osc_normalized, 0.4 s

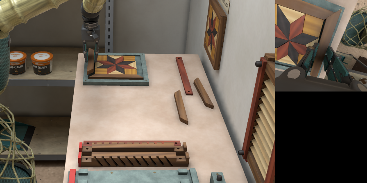R 532 172 70, 0 0 -100, -99 10 0, 27. Base. Camera 407 -1704 1005, 16 85 -51, 99 -16 4

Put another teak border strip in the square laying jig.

[0.014, 0.001, -0.084, 0.000, 0.000, 0.000, 0.58, 0.000, 0.000, 0.000]
